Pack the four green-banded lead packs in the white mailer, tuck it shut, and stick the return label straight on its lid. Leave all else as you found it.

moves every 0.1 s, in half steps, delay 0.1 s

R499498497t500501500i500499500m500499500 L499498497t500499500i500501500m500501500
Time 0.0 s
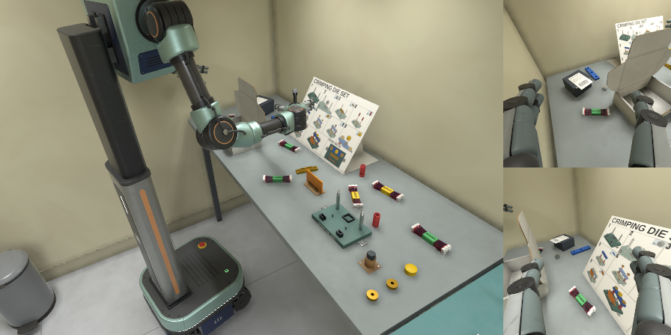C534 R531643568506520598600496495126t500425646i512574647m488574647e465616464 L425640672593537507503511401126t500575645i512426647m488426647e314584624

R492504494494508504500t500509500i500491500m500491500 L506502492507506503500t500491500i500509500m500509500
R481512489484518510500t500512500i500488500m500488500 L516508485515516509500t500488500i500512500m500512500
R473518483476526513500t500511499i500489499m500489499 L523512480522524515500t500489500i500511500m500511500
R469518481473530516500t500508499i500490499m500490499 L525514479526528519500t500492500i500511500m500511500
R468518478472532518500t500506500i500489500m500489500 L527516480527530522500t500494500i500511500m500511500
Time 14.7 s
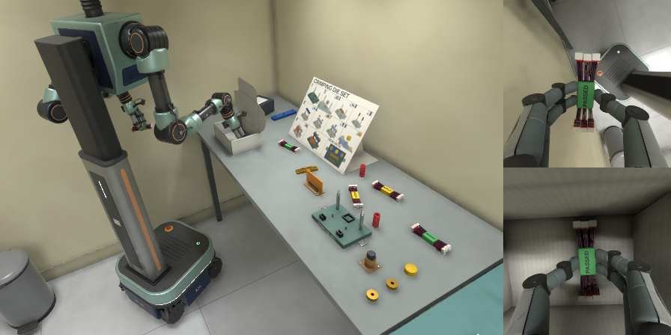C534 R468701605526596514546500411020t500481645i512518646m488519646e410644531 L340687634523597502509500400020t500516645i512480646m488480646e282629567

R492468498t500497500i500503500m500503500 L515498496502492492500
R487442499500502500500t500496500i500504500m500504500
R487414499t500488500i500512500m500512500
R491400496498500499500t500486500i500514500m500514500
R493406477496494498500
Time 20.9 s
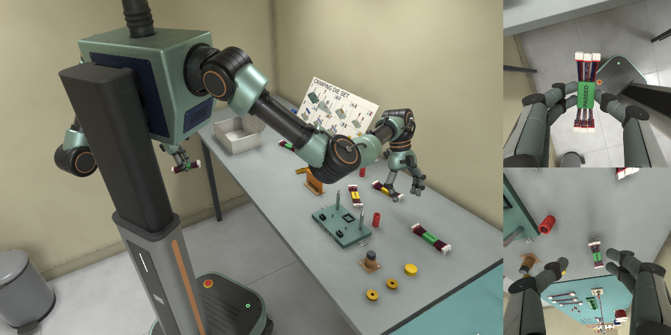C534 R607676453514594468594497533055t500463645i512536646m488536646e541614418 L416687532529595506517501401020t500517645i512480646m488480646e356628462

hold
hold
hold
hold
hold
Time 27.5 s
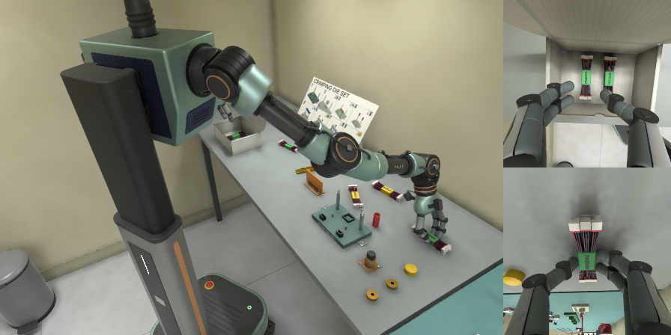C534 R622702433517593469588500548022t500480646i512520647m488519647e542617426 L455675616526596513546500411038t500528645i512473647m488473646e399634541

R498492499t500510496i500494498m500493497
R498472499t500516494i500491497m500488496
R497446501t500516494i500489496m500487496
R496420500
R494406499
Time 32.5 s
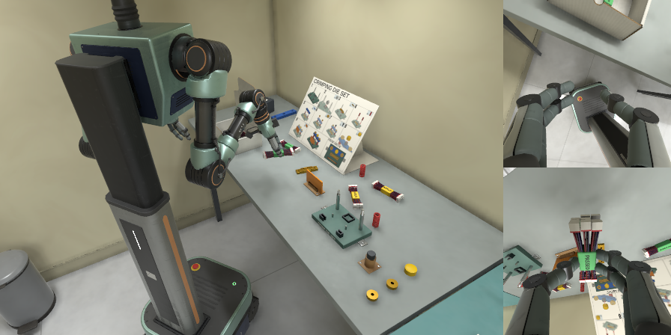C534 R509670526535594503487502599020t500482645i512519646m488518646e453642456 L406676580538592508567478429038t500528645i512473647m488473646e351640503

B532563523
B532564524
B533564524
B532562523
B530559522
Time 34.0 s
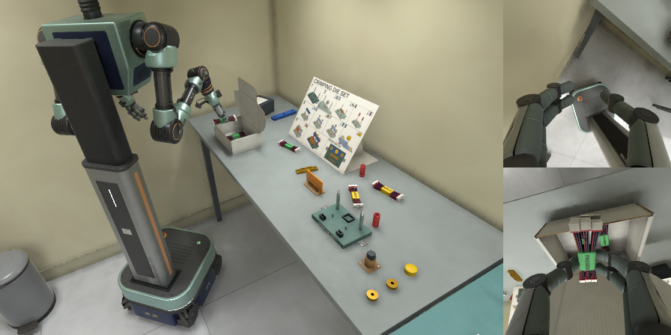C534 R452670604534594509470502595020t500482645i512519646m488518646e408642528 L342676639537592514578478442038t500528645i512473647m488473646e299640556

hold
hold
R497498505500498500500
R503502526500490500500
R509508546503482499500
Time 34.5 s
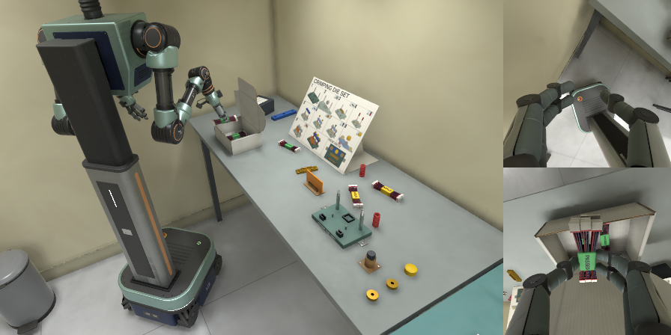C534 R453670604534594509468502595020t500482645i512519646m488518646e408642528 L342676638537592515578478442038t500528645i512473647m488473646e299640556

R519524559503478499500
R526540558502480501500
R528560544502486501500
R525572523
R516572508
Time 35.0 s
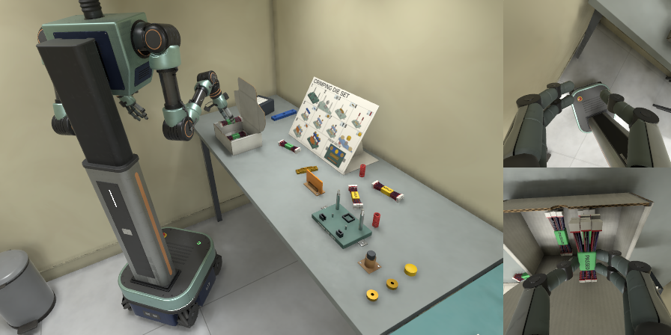C534 R459681618532594515454501589020t500482645i512519646m488518646e417644535 L342676638537592515578478442038t500528645i512473647m488473646e299640556

R508564502
R501552498
R499540497
R498522499
hold
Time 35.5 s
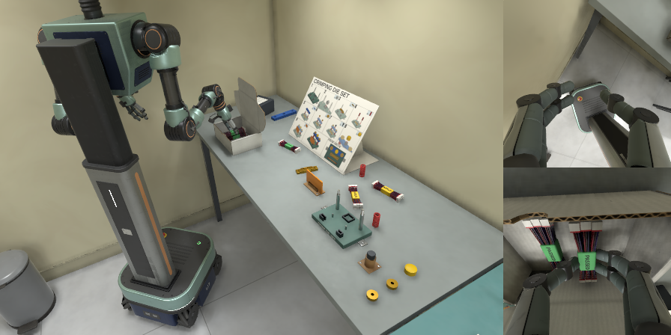C534 R460695618532594516454500589020t500482645i512519646m488518646e419644533 L342676638537592515578478442038t500528645i512473647m488473646e299640556

hold
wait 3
R502498496
hold
hold
hold
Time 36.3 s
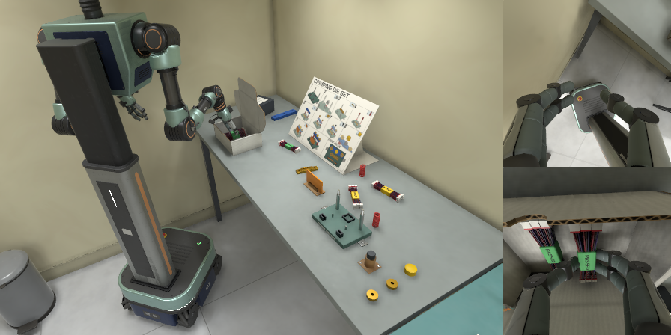C534 R461696618532593516454500589020t500482645i512519646m488518646e419644533 L342676638537592515578478442038t500528645i512473647m488473646e299640556

R498500499t500507498i500494498m500494498
R498502499t500501500i500499500m500499500
R499498497t500499500i500502500m500502500
R499490497t500498500i500503500m500503500
R497466496t500497500i500504500m500504500
R492438494501502498500t500492500i500508500m500508500
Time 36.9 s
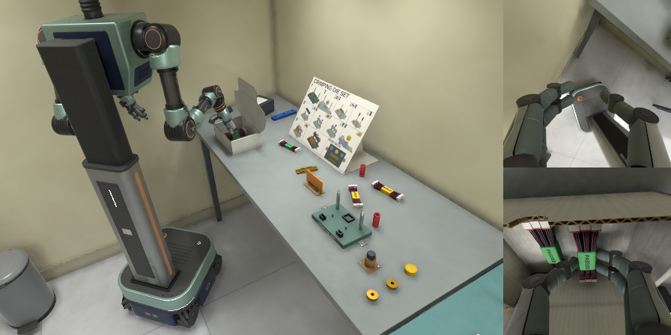C534 R460695618532593516454500589024t500479645i512521646m488520647e419644533 L342676638537592515578478442038t500528645i512473647m488473646e299640556

R485416491t500485500i500514500m500514500
R478402494502500501500t500487500
R479402521507502503500m500508500
R482416553513506506500
R488426578514508507500
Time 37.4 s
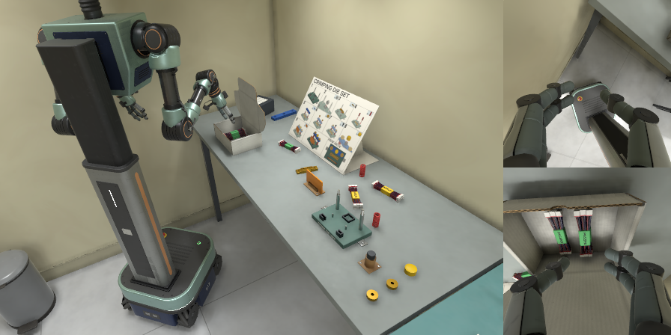C534 R457675619531593518455498589053t500464646i512534646m488534647e416644536 L342676638537592515578478442038t500528645i512473647m488473646e299640556

R495432586517506506500t500499500
R499432592519506507500
R500432590519508507500
R504432590518510508500
R511432589518512508500
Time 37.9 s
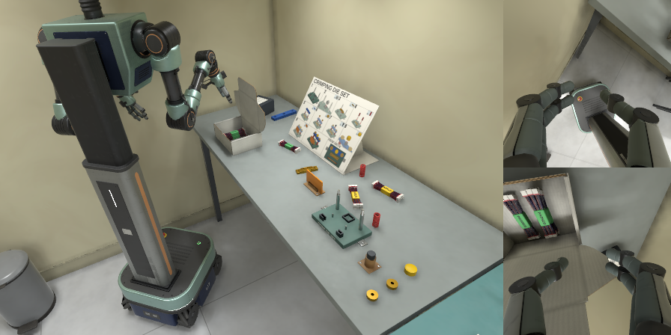C534 R455656641527591530462481590055t500463646i512535646m488535647e415644560 L342676638537592515578478442038t500528645i512473647m488473646e299640556

R529434584516516508500
R548442577514520509500
R573452561510526511500
R591466540506530511500
R607482517499534511500
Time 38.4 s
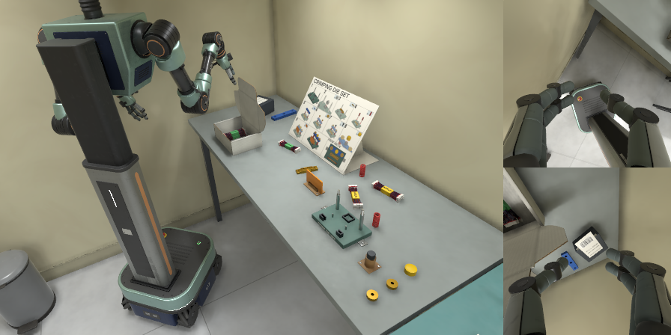C534 R464641663526589537479468592055t500463646i512536646m488535647e430636580 L342676638537592515578478442038t500528645i512473647m488473646e299640555

R610496496496534509500
R608510473494534508500
R600522456492534507500
R586532439490536507500
R573538428490534507500
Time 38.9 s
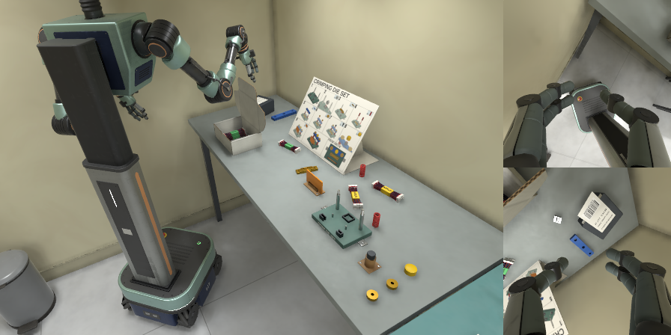C534 R492642660528593525511471595055t500463646i512536646m488535647e455627580 L342676638537592515578478442038t500528645i512473647m488473646e299640555

R560544420489532506500
R551548415489530504500
R540552409489528504500
R534552408489528504500
R528552407489526504500
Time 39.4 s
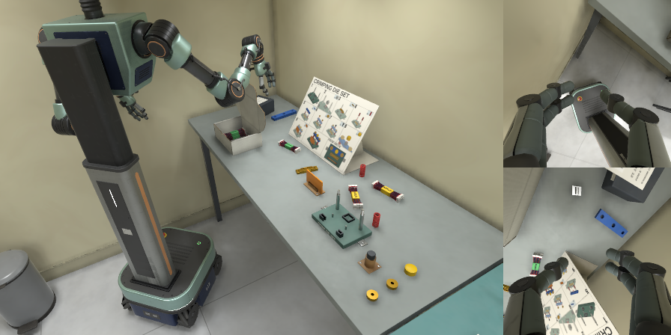C534 R508654639528596508539481590055t500463646i512536646m488535647e467625564 L342676638537592515578478442038t500528645i512473647m488473646e299640555

R526552406489526504500
R523554403488526503500
R522552406488524501500
R522552406490524502500
R522552406489524504500
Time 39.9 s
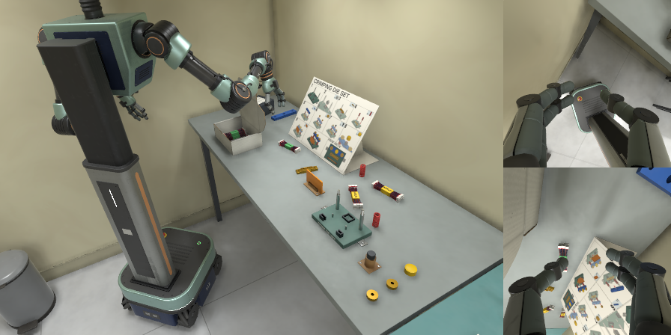C534 R516669614525596491560491580055t500463646i512536646m488535647e474622545 L342676638537592515578478442038t500528645i512473647m488473646e299640555

R522554405489524504500
R522556411490522502500
R518556433493516501500
R514556456
R507534481498502499500
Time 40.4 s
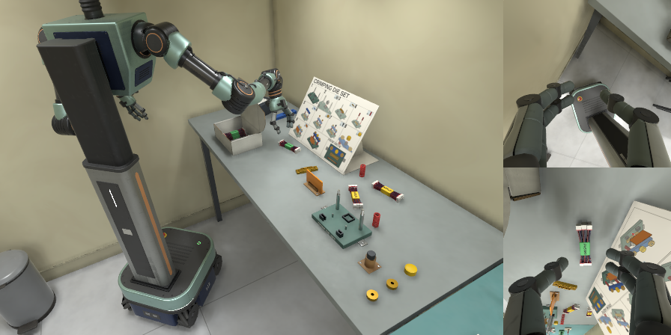C534 R522684592520596479575499567055t500463646i512536646m488535647e477617532 L343676638537592515578478442038t500528645i512473647m488473646e299640556

R501510494
R496498500500500500500
R496496498
hold
R499502497t500504500i500496500m500496500
R506526492500502500500t500505500i500495500m500495500
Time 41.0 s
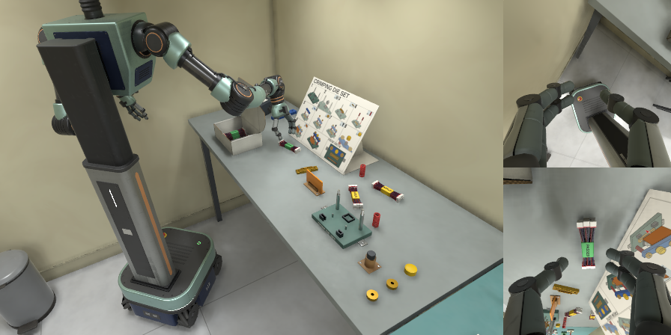C534 R523689589519596478575500566055t500463646i512536646m488535647e476618532 L343676638537592515578478442038t500528645i512473647m488473646e299640556

R513550486t500505500m500495500
R514558484t500505500i500495500m500495500
R509552486t500505500i500495500m500495500
R504530491t500505500i500495500m500495500
Rt500505500i500495500m500495500
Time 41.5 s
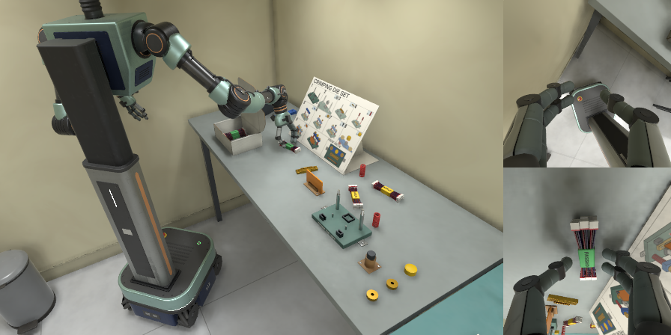C534 R526700586518596478576501565041t500470646i512529646m488529647e473622535 L343676638537592515578478442038t500528645i512473647m488473646e299640556

Rt500505500i500496500m500495500
Rt500505500i500496500m500495500
Rt500505500i500496500m500495500
Rt500505500i500496500m500495500
Rt500505500i500496500m500495500
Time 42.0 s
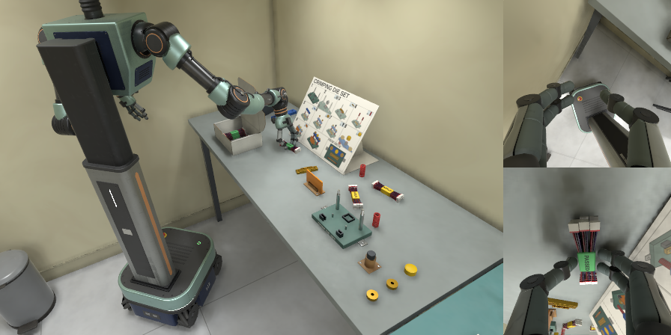C534 R526701586519596478576500565027t500478646i512523646m488521647e472623536 L343676638537592515578478442038t500528645i512473647m488473646e299640556

Rt500503500i500496500m500498500
Rt500500499i500496500m500500499
Rt500505498i500498499m500496498
Rt500512496i500494498m500491497
R498494499t500517493i500490496m500487496
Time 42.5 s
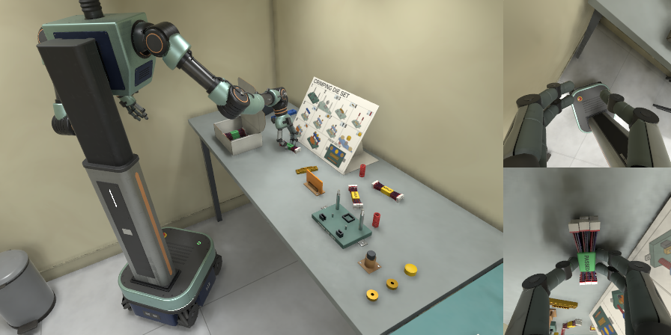C534 R526701586519596478576500565022t500480645i512519646m488519646e472623536 L343676638537592515578478442038t500528645i512473647m488473646e299640556

R498472499t500517494i500489496m500486496
R498446499i500488496
R496420498t500515494
R496410500
R496416500
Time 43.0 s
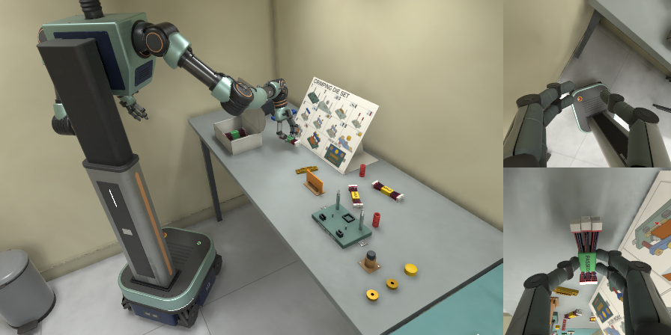C534 R526689586519596478576500565020t500482645i512519646m488519647e476618532 L343676638537592515578478442038t500528645i512473647m488473646e299640556

R496432500
R496460498
R498486499
hold
hold
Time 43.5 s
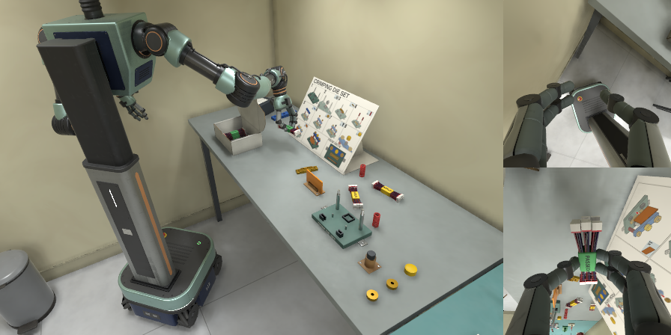C534 R526678586519596478576500565020t500482645i512519646m488519647e483608528 L343676638537592515578478442038t500528645i512473647m488473646e299640556

hold
hold
hold
R496496500
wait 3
R505496469489494508500
R515494439479486517500
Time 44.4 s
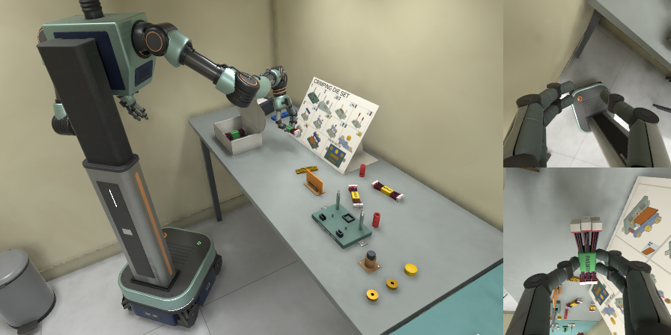C534 R525678586518596477576501565020t500482645i512519646m488519647e482608528 L343676638537592515578478442038t500528645i512473647m488473646e299640556

R524494416469480523500
R525494404465476528500
R519496403464474530500
R508496402463470527500
R481500409467468524500
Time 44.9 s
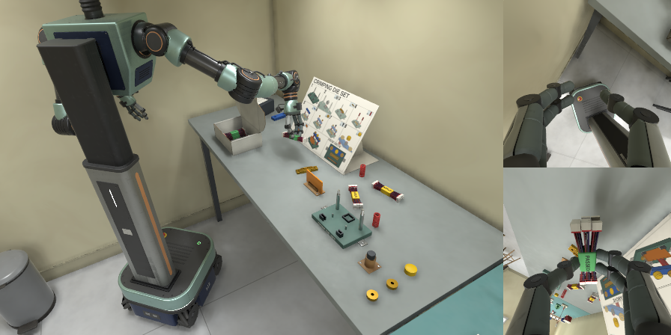C534 R531678563504588453557537574020t500482645i512519646m488519647e485605528 L343676638537592515578478442038t500528645i512473647m488473646e299640556

R452502418470466521500
R422506439479466517500
R402508463489468510500
R390506486497468507500
R387504507504470506500
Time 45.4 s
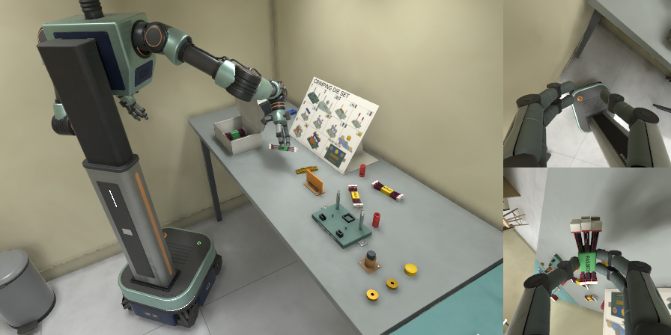C534 R515679547509578438527558577020t500482645i512519646m488519647e484599518 L342676638537592515578478442038t500528645i512473647m488473646e299640556

R392500529512470503500
R399496546518470504500
R408492561522470504500
R418488572525470503500
R427486581527470504500
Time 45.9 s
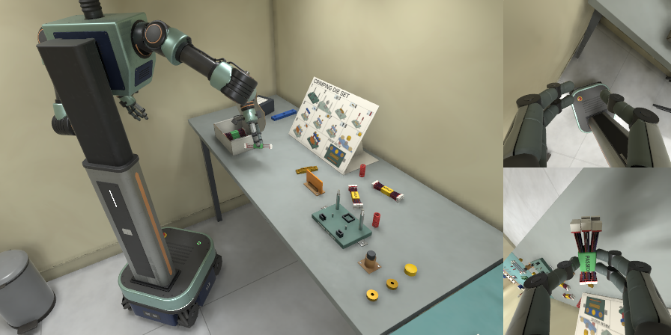C534 R489679558522586454501547588020t500482645i512519646m488519647e481599511 L343676638537592515578478442038t500528645i512473647m488473646e299640556

R436484585528470502500
R441482589530470503500
R444482591530472503500
R449482591530472503500
R449484591530472503500
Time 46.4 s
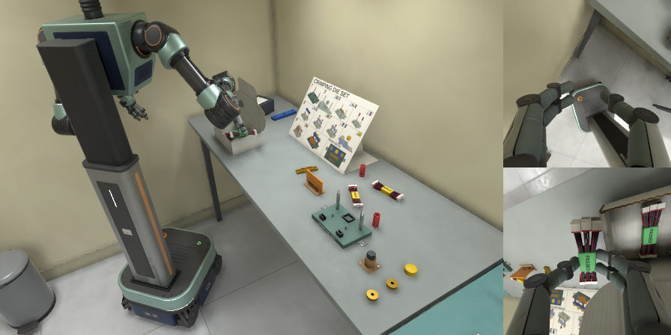C534 R473675581528595484476523594020t500482645i512519646m488519647e465619511 L342676638537592515578478442038t500528645i512473647m488473646e299640556

R452486593530472501500
R458498591530474503500
R481530573522480501500
R507566547511488501500
R518582524
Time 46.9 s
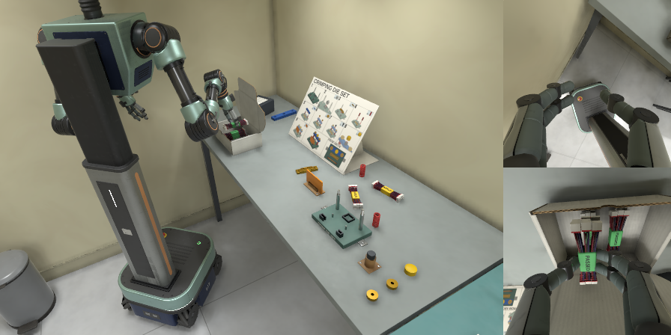C534 R465678604527596512456501590020t500482645i512519646m488519647e443636518 L342676638537592515578478442038t500528645i512473647m488473646e299640556

R514580509
R506566501503500499500
R499548497
R497524496
hold
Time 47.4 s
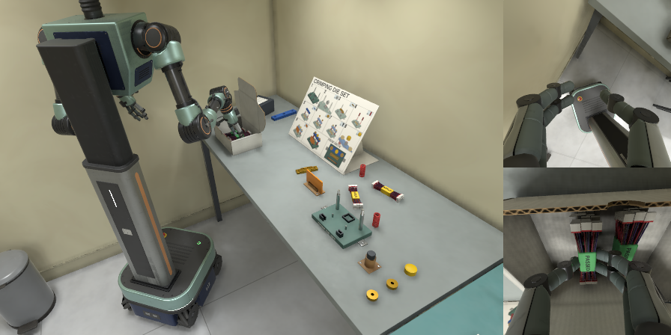C534 R467695606527595513455500589020t500482645i512519646m488519647e436639520 L342676638537592515578478442038t500528645i512473647m488473646e299640556

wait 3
R500498500
hold
hold
R501500498
hold
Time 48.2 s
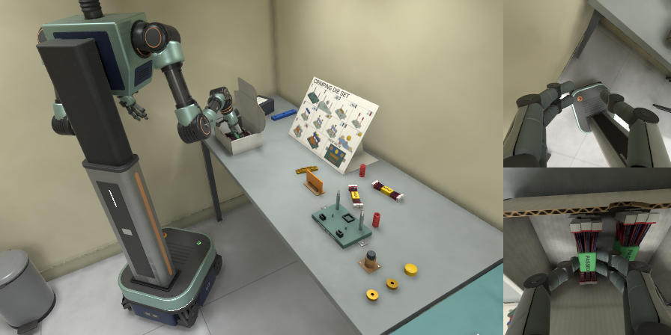C534 R467696606527595514455500589020t500482645i512519646m488519647e436639520 L342676638537592515578478442038t500528645i512473647m488473646e299640556

hold
R498500499t500508498i500494498m500493498
Rt500501500i500499500m500499500
R498498499t500499500i500502500m500501500
R498490499t500498499i500503500m500503500
R495470496499500502500t500497500i500504500m500504500
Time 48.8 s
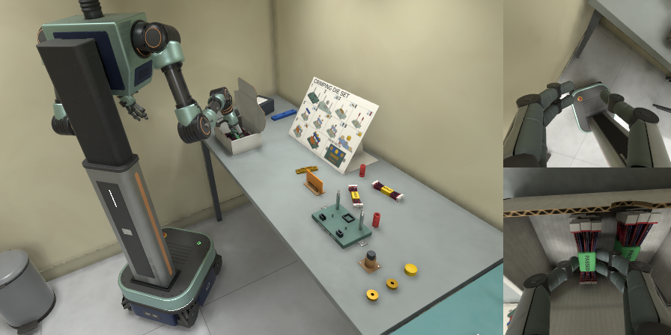C534 R468696606527595514455500589022t500480646i512520647m488520647e436639520 L342676638537592515578478442038t500528645i512473647m488473646e299640556

R492446494t500497500m500504500
R488424492t500496500i500501500
R481412493
R465420508505506509500
R449434529512514517500
